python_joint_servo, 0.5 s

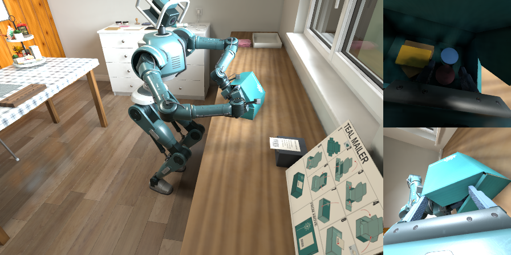R joints 58 43 -61 76 145 -69 -23, 517 -108 129, -8 98 -19, 48 -13 -87, 100. L joints 88 11 -106 104 40 -76 99, 498 -39 45, 68 -9 -73, -13 -99 0, 58. Torso joints 277. Base. Camera 705 -1235 694, -32 76 -56, 93 37 -4
right.servo_j([1.014, 0.755, -1.056, 1.319, 2.526, -1.201, -0.404])
right.gripper.move(0.100)
left.servo_j([1.543, 0.190, -1.851, 1.813, 0.696, -1.334, 1.720])
left.gripper.move(0.058)
torso.move(0.277)
base.move(0.000, 0.000, 0.000)

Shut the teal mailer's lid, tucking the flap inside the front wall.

right.servo_j([1.015, 0.753, -1.060, 1.314, 2.520, -1.199, -0.400])
left.servo_j([1.627, 0.216, -1.803, 2.032, 0.748, -1.493, 1.806])
torso.move(0.276)
